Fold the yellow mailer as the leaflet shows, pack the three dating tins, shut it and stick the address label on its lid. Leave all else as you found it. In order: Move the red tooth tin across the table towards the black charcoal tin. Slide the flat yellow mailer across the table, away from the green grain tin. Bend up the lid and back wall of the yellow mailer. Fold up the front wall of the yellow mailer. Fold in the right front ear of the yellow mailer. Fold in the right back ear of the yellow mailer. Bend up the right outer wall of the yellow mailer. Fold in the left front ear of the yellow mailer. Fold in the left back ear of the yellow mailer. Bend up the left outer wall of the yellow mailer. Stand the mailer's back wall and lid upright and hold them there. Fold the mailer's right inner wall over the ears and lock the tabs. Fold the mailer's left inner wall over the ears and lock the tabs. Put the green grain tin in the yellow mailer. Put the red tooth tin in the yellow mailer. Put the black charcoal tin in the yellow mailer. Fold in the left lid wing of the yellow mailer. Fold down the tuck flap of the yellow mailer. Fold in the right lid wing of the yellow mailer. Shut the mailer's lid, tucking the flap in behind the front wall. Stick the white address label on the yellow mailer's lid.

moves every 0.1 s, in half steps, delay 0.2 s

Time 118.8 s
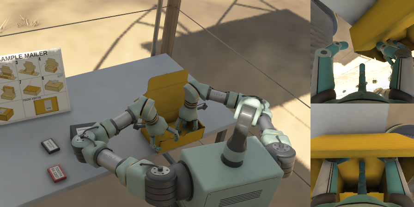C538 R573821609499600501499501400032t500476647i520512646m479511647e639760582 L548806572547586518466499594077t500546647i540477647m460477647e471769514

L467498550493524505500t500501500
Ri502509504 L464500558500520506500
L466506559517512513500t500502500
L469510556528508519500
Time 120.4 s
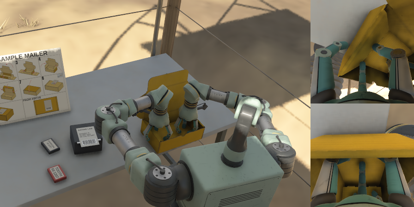C538 R573821609499600501499501400032t500476647i520512646m479512646e639760582 L540813587503599510492490599063t500535647i540477647m467483647e487750532

Rm500501501 L485508488t500494500m507503499
Ri505509504 L485504488t500493499m507503499
Rt500498500 L486500490t500493499
L486496492t500493499m506502500
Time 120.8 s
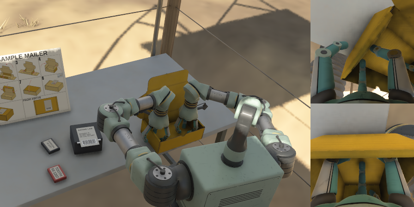C538 R573820609499600501499501400032t500476647i520512647m479512647e639760582 L538814585497600507494493600053t500529648i540477647m475487647e489749533

L489492493t500493499m506502500
Ri506509504 L489490493t500492499m507502499
L492488495t500492499m508503499
L492488495t500491499m508503499
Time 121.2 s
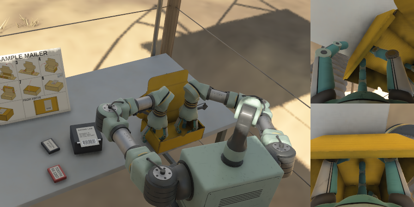C538 R573820609499600500498500400033t500475647i520512646m479512647e639760582 L537814584497600507494493600048t500526648i540477647m478489648e488748532

L492488496t500490498m508502499
Rt500500501 L494488496t500489498m509503498
Ri507508504 L494488496t500488497m510503498
L494488496
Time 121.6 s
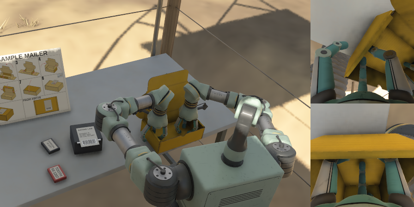C538 R573821609499600500498500400033t500475647i520513646m479512647e639760582 L536812584497600507495493600044t500523649i540477647m482492648e487747532

L492490496t500489498m509502499
L492490496t500489498m509502499
Ri508507505 Lt500489498m510502498
Rt500499500m500499500 L492494495t500487497m510503498
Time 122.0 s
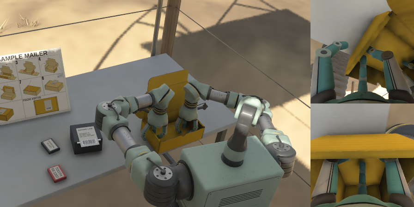C538 R573820609499600501498501400033t500476647i520513646m479513647e639760582 L537811584497600507495493600037t500519650i540477647m486495649e487746532

Li499500500m508501497
Lt500481490i484509497m521509488
Rt500500499 Lt500470482i470517490m533515475
Ri510507505 Lt500465476i463521483m538518466
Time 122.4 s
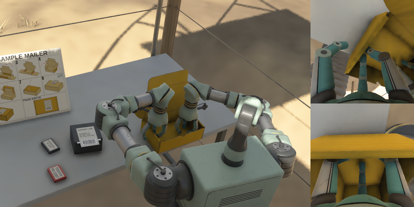C538 R573821609499600501498501400033t500475647i520513646m479512647e639760582 L537810584497600507495493600032t500515650i540477647m489497649e487745532

Ri512506505 Lt500470479i474515486m535517468
Rt500500501i513505505 Lt500470480i480511490m536518468
Ri514505505
Ri515504506 Li480512489
Lt500469479i479512488m537519466
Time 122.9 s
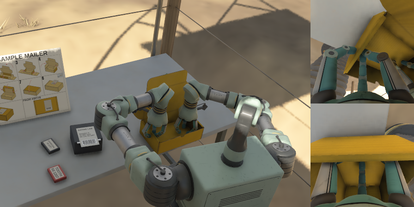C538 R573821609499600500498500400031t500476646i517514646m479512646e638760582 L536810584497600507494493600008t500506647i520488642m495499647e487745532

Ri516504505m500500501 L494496496
Ri517503505 L494490496
L494484496t500469478m538520465
Ri518502506 L494480496i478513487
Ri518502506 L497480497t500469478
Ri519501506m498501502
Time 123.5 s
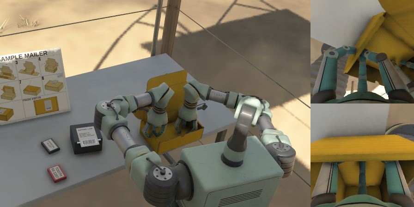C538 R573821609499600501498501400031t500476646i518514646m480512646e639760582 L536809584498600507494493600007t500506647i520488643m495498648e487745532

Lt500469479
Ri520501506 Lm538522463
Rm497501502 Lt500469478i479513486
Ri521501505 Li478514486
Rm496502501
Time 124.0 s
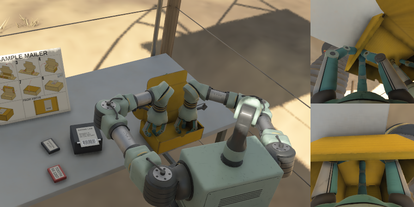C538 R573821608499600501498501400031t500476646i519514646m480512646e639760582 L536807584498600507494493600006t500503647i519488643m494496649e486744532

Ri522500505
Rm495502501
hold
Ri523499506m495502502 L497494499t500471480i480513488m537522466
Rt500499501i524499505 L497502499t500474482i484511490m534520470
L497510499t500476485i486510492m532519474
Rm495502502 L497518497t500477486i488509493m530518476
Ri524500505 L497526497t500478487i489508494m529517478
R508532499 L497532497t500479487i490507495m528517479
Ri520502505 L497540497t500480488i491507495m527517480
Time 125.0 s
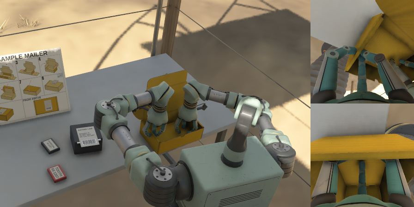C538 R573820608499600501498501400033t500476647i523511646m479512647e638760582 L536808584497600508494492600006t500503648i519487644m494496649e487744532

L495544498
Ri517502505 L495550498i491506496m527516480
Ri516503505 L492552496t500481488
Ri515503505m498503501 L492552495m526516481
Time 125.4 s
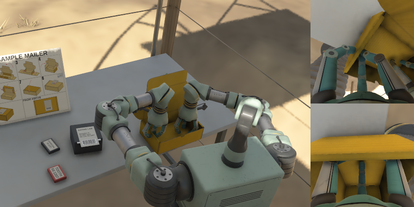C538 R573820608499600500498500400036t500476647i526510646m478512647e638760582 L537810584497600508494492599008t500503648i522487643m494496649e487745532

Lt500481489
Rt500499500i514504506m499503501 L489540493t500482489
Ri513504506 Lt500491493i489506498m517510487
Ri513505506 Lt500509499i493504501m499500495
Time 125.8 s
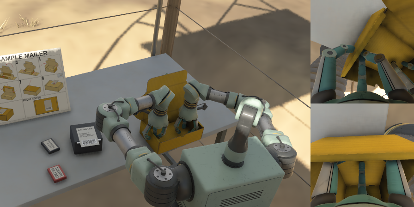C538 R573820608499600500498500400036t500476647i525510647m477512647e638760582 L537813585497600508494491599010t500503648i525486643m494496649e488747532

Rt500500499i513505505m501502500 Lt500518499i495502502m487493497
Ri512506505m502502500 Lt500516499i495501502m486491499
Rt500501500i512506505 Lt500517500i495501501m487490501
Ri511506505m502501500 Lt500513501i496502501m492492501
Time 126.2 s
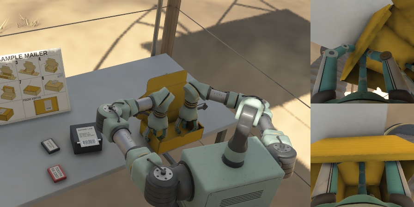C538 R573820608499600500498500400036t500475647i524510647m477513647e638760582 L537815584497600507495493600021t500515646i524487646m487496645e488749532

Ri510507505m502500500 Li496502500m495494501
Ri509507505 Lt500510500i503499499m493492500
Ri508507505m502499500 Lt500507500i504498499m495492500
R505528496i507507505 L499496498t500500501i503498500m500497500
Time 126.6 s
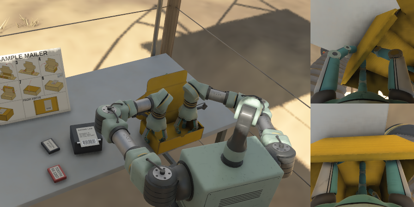C538 R573820609500600500498500400036t500476647i525511647m478514647e638760582 L536817584497600507494493600038t500530646i520488647m476488647e487750532

R505504496 L500468500498504501500t500494499i495503498m509504498
R505474496t500505500i498503503m505497500 L500436500497506499500t500487497i486508494m517509495
R506438498i494499501m505496500 L499410498497508499500t500484495i481511491m522512491
R508406497503498503500t500503499i493498497m503497498 L496400495i482510491m517509492
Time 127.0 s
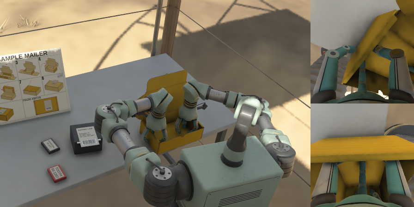C538 R573820609500600500498500400034t500476647i523511648m479513647e638760582 L535815584497600506494494600039t500531646i520488646m475486646e487749532

R515384499506496504500t500508497i486492493m510494495 L488418483t500494498i485508494m511504496
R523390500508492505500t500501500i497498499m501499500 L477444477t500501501i492504498m502497501
R535422509508492505500 L476472481t500503501i495503499m499494502
R542460517i503502502 L483490489t500504502i497503500m499493502
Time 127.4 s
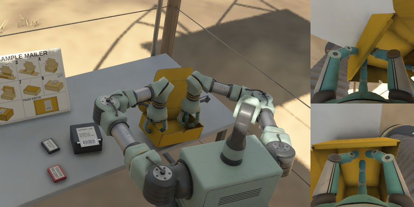C538 R575808609499600501500501400015t500484645i513507645m487508644e641753583 L535802583497600505497495600022t500522644i516490645m484497643e486740531

R533498516503496503500 L492508496i498503499
R521520511 L497522497t500503501i498502500m499496501
R510534503 L499534496m498496501
R504536499 L499536496t500502500i498501499
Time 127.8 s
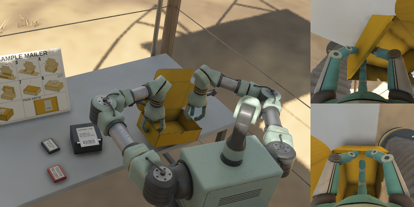C538 R580802611496600504503504400020t500482646i516509647m484509646e647748583 L532801582497600505497495600028t500526646i517490646m481492645e483738529

R501532497i502500501 L499528498t500502500m498496501
Ri505500503 L500518500i497502499
Li497502499
R499494498i501500500 L501496497t500498501i505498499m498496501
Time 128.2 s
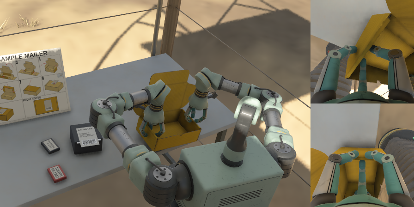C538 R581806611496600505503505400020t500482646i514509646m484509646e649750582 L532806581497600505497495600034t500529646i519488647m478490646e483741529

R501458496 L502460495i506497499m498495501
R500426494 L500428494500500500500m499495501
R499428496 L499428496i503499499
R499452496 L499452498i501500499m500499500
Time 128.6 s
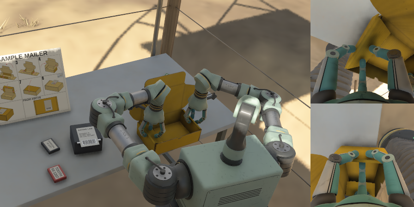C538 R581805612496600505503505400021t500482647i516509646m484509647e649751582 L532804582497600505497495600039t500527647i525486647m476487647e483741530

R499478498 L499478498i499501500m500501500
hold
Li498501501
Lm500501500
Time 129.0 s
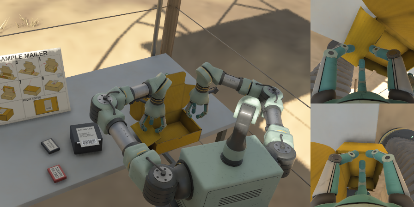C538 R581798612496600505503505400021t500482647i516509646m484509647e648746583 L532797582498600505497495600040t500527647i525486646m476485647e483735529

Li499500500
hold
L499498496
R501496496 L498496494
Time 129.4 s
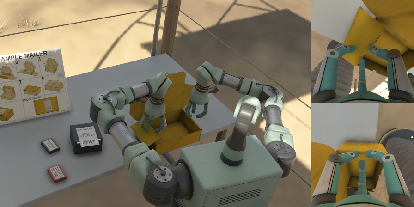C538 R581798612496600505503505400021t500482647i516509646m484509647e648745583 L532797582498600505497495600038t500527647i524486647m476486647e483735529

hold
hold
hold
hold
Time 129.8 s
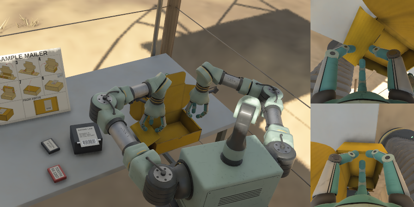C538 R581797612496600505503505400021t500482647i516509646m484509647e649745583 L532796581498600505497495600038t500527647i523486647m476486647e483735529

R491512482500502500500 L501498480503472486500t500507500i506497500m495497500
R483526472500504500500 L501496463504444471500t500504500i503498500m497498500
R483536470e487524500 L497496450506422457500t500509500i508495500m492495500e426578444
R486538480e485540499 L487494447508412452500
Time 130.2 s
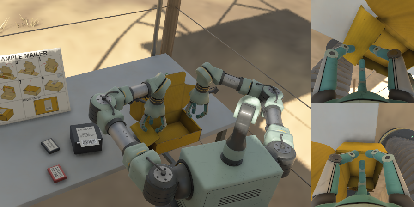C538 R581798611496600505503505400021t500482647i516509646m484509647e649745583 L532796580500600505492495600044t500530647i526485647m474485647e482735529

R492536490502502499500e490538497 L475496449507412449500
R498536494e495534498 L466498453507414442500i502499500
R499536498i500502502e495528498 L451510454507420431500
R499530498t500501500i502503502m502499499 L444522457508430423500
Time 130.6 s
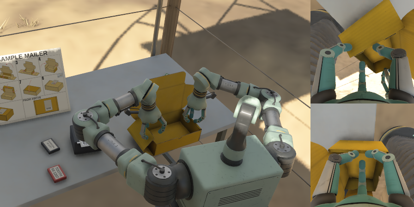C538 R579802608496600505501505400021t500481646i516508645m484509647e648750582 L531796573521597514449499586058t500537647i532481647m468481647e470747519

R499500498t500505499i497500500m507496497 L442538464510444416500
R493472498t500507497i494498498m510494495 L451550475513460414500
R462468490492500496500t500504498i497499499m505497497 L466560489517476424500t500500499
R433476486490500495500t500495501i504503502m495503502 L480556499520486437500i497500500
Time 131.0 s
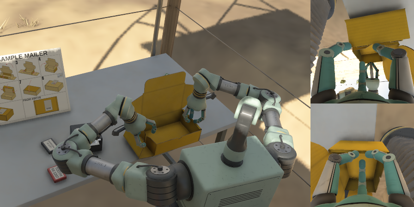C538 R579803608497600506501506400016t500483646i515508644m487507645e647750582 L524799567549582530425522563060t500537647i535482647m467481647e457766497

R434516484490500495500t500489503i509505504m488507504 L491550499513494461500t500504501i497501500
R455558489i508505503 L494530502509496478500t500505501i499501500
R483590494m493504501
R497604499t500498500
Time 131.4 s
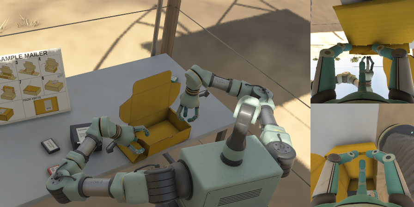C538 R570801606499600501501501400024t500479646i518510646m484509646e639748583 L521806567569560541430539560058t500536646i532481647m467481647e456783479

R500618500i504503505
R497626503i506505511
R495504508500500500500t500498500i512509517m498501500 L495504508 B500500500
Ri514510518 L494502507t500500501
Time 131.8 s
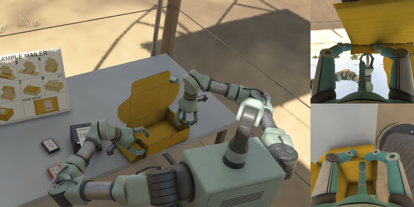C538 R571806605500600500500500400026t500476647i513506633m479512646e636752583 L522806566570557542431540560060t500539646i532481647m467481647e457785477

R496508506500500500500i516511518
Ri517510514
hold
hold
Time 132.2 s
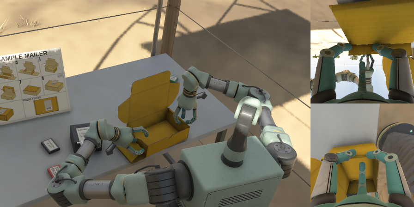C538 R569803606500600499500499400032t500474647i516511643m477513646e636749583 L521807567570557542431541560059t500537647i532481647m467481647e457785478

R506526498i516509508
Ri518510508
R506522498i519510508 Lt500501500
Ri520511508
R506520498i521511508
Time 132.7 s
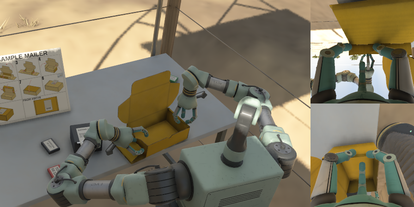C538 R569803606500600499500499400032t500474647i516510645m477513646e635749583 L521807567570557542431540560059t500538647i532481647m467481647e457785477

R506518498i522512508
R508516497i523512507 Lt500501500
R508516497i523513507 Lt500501499
R508514497t500502500i518510506m501500500
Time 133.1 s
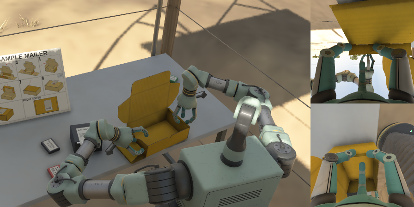C538 R569803606500600499500499400032t500474647i518510646m477513646e635748583 L521807567570557542431541560059t500538647i532481647m467481647e457785477

R508498497i512507504m502499500 L504486499
R509474497 L504470499t500502500
R508466497i513508504 L504452499498496505500
R506466498i506504502 L506440500495492510500
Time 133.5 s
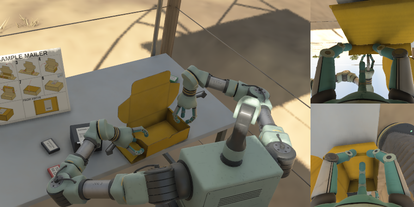C538 R569802606500600499500499400031t500475647i518510646m478513646e636748583 L521807567570557542431541560059t500538646i532481647m467481647e457785477

R485478488501494502500i495498498 L509432497487486517500t500501501
R459490475500488500500i492496497 L513426495481480524500t500500501
R441510466502482499500i493496497 L511436496483480523500t500499501
R441528466502478499500
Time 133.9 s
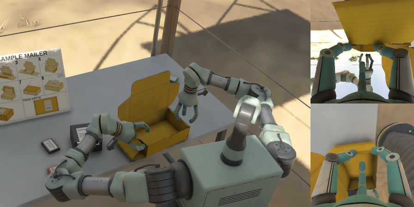C538 R569798606500600500500500400038t500476647i528516649m479512646e636745583 L521799567567561542428539557060t500539646i532482647m467481647e455780480

R456552473502482499500 Lt500499500
R474572482
R490588489 L504494499
R498594494 L504496499
